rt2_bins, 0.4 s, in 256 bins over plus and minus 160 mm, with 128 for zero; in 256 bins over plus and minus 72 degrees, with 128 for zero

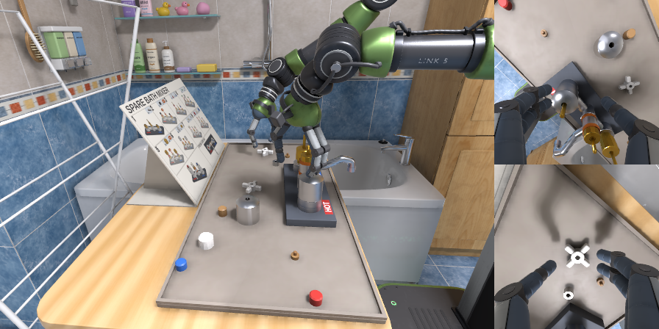R 653 -268 60, 0 1 -100, -74 -67 -1, 60, tips 0 -39 146, 12 38 146, -12 37 146. L 564 94 147, 1 1 -100, 74 -67 0, 72, tips 0 45 145, 12 -44 146, -12 -44 146. Base. Camera 606 650 406, 11 -90 -43, -99 -11 -3

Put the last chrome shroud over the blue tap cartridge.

0 129 128 127 128 128 128 135 128 128 128 128 128 128 128 128 128 188 141 98 128 128 128 106 128 128 128 128 128 128 128 128 128 128 128 128
